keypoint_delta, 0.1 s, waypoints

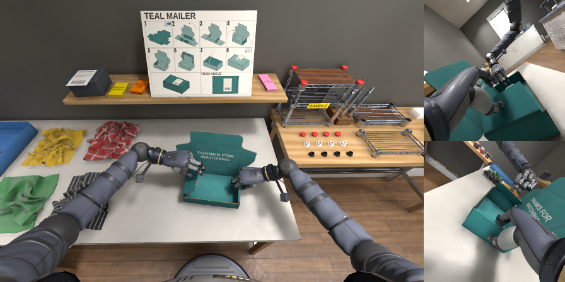R 118 694 312, -30 95 3, -95 -30 4, 6, tips 16 37 124, 23 58 124, 6 58 123, -10 44 56, -22 42 50. L -65 604 332, 59 81 -6, -80 59 9, 46, tips 15 -17 124, 24 -78 125, 6 -78 125, -10 -40 63, -21 -39 57. Base. Head 0 50. Camera 736, 0 77 64, 100 0 0

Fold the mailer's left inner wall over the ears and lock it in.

R501508500496499497506503497t499509497i499494498m500498499r500499499l500500500 L503514500520486497490506501t501487498i500507499m500507498r500500498l500499497 B500500500 E499499
